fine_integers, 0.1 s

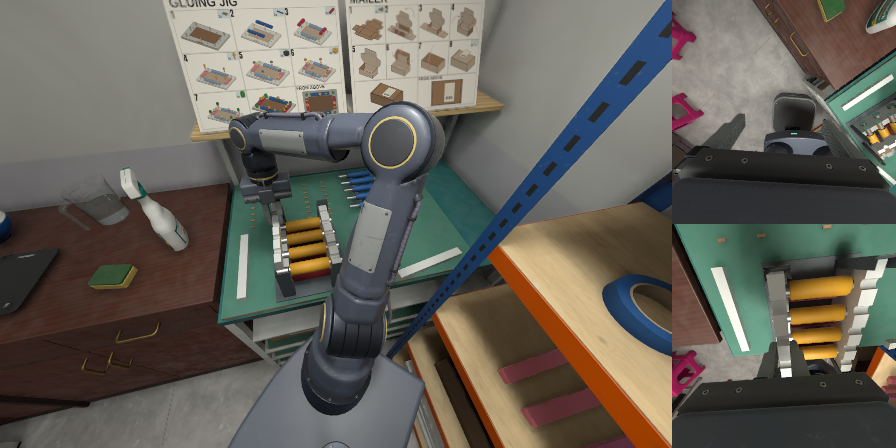R 364 -322 195, -12 12 -99, -71 -70 0, 16. L 458 146 391, 0 0 -100, 0 -100 0, 110. Base. Head -58 49. Camera 14 -67 638, 35 -56 -75, -85 -53 0
36431,-32211,19485,-28278,11817,2454,1602,45815,14559,39143,-31408,0,33,11000,0,0,0,-10107,8536

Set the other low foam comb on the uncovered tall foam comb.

36400,-32229,18912,-28276,11815,2453,1400,45813,14569,39144,-31412,0,16,11000,3,5,3,-10085,8518
